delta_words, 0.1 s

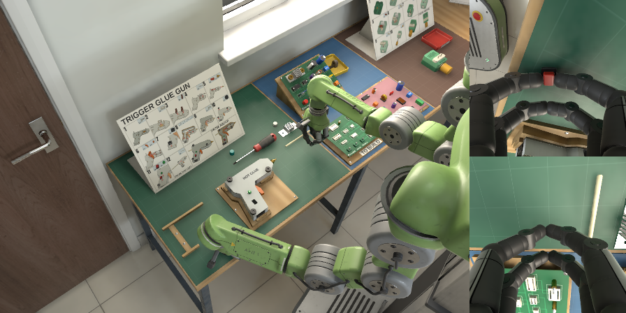R 288 1216 952, 5 100 -7, -60 9 79, 0, tips 18 -8 145, 18 5 146, -18 7 146, -18 -6 146. L -25 1260 548, 13 96 26, -89 0 46, 10, tips 19 13 131, 18 -13 131, -18 -6 130, -18 6 130. Base. Camera 2009, 0 81 58, 100 0 0

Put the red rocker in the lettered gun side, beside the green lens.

R right 0 tipaway 0t500501500i500497499m500496499r500504499 L up 2 tipaway 0 close 10t500493496i500510494m500509494r500491494 B500500500
